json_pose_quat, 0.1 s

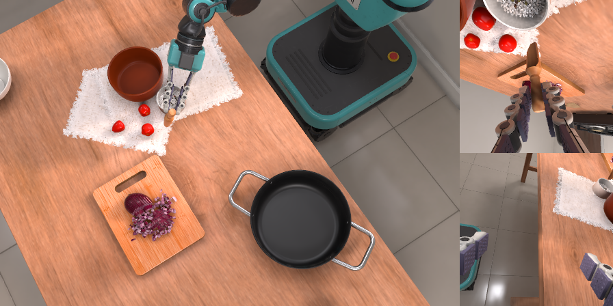R 471 -220 138, 20 73 -65, 98 -15 13, 116. L 803 175 128, 62 41 -67, -74 60 -32, 16. Camera 914 722 1315, -13 -29 -95, -85 53 -4
{"right": {"position": [0.471, -0.220, 0.138], "rotation": [0.224, -0.672, -0.612, -0.353], "gripper": 0.116}, "left": {"position": [0.803, 0.175, 0.128], "rotation": [0.403, -0.447, 0.798, 0.028], "gripper": 0.016}}

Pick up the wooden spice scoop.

{"right": {"rotation": [0.223, -0.671, -0.612, -0.353]}, "left": {"position": [0.798, 0.180, 0.126], "rotation": [0.343, -0.506, 0.792, 0.016], "gripper": 0.000}}
